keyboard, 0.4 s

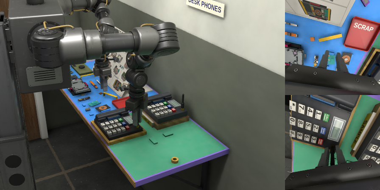R -27 820 1359, 0 100 0, 52 0 86, 21. L -199 804 1662, 0 100 0, 48 0 -88, 24. Base. Camera 881, 0 45 89, 100 0 0

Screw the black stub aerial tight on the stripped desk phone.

R> w1 q1 x21
